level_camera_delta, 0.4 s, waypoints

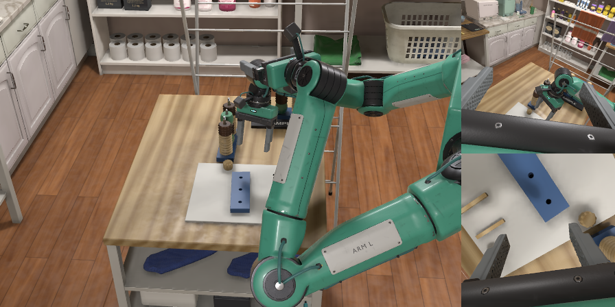R 33 1011 1470, -12 96 -24, -89 0 46, 75. L 65 599 1187, -41 20 89, 91 -2 42, 110. Base. Camera 1135, -2 58 82, 100 3 0

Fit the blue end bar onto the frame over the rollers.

R461538420529451492500 L500500499 B500500500
